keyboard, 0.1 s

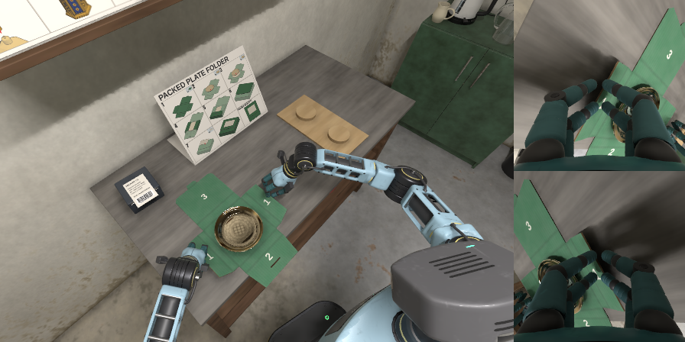R 44 878 513, -44 90 1, 87 43 23, 5, tips 18 -11 131, 19 11 131, -19 10 130, -19 -11 131. L -186 877 271, -3 90 44, 19 -43 88, 6, tips 19 11 131, 19 -11 131, -19 -8 129, -19 11 131. Base. Camera 1745, 0 83 56, 100 0 0

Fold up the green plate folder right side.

R> a5 r6 s3 i1 l4 x1 middle 0 -1 0 L> d3 r7 w4 k4 q1 j1
